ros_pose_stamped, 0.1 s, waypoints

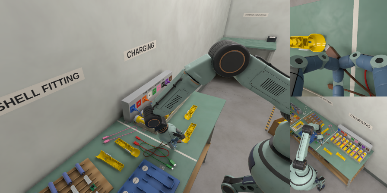R 395 157 51, -28 -44 -85, 46 72 -52, 0, tips 0 -6 131, 8 4 133, -8 4 133. Base. Camera 182 675 679, 52 -67 -53, -80 -59 -4
pose: {position: {x: 0.3950, y: 0.1566, z: 0.0506}, orientation: {x: -0.270, y: -0.924, z: 0.259, w: 0.074}}
gripper: {position: 0.0000}
thumb: {thumb_x: 0.0000, thumb_y: -0.0062, thumb_z: 0.1312}
index: {index_x: 0.0083, index_y: 0.0038, index_z: 0.1328}
middle: {middle_x: -0.0078, middle_y: 0.0036, middle_z: 0.1329}
base: {forward: 0.0000, left: 0.0000, turn_left: 0.000}

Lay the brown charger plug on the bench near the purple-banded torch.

pose: {position: {x: 0.3755, y: 0.1346, z: 0.1024}, orientation: {x: -0.189, y: -0.961, z: 0.197, w: 0.038}}
thumb: {thumb_x: 0.0000, thumb_y: -0.0001, thumb_z: 0.1269}
index: {index_x: -0.0040, index_y: -0.0026, index_z: 0.1226}
middle: {middle_x: 0.0052, middle_y: -0.0034, middle_z: 0.1229}
base: {forward: -0.0001, left: 0.0002, turn_left: 0.000}
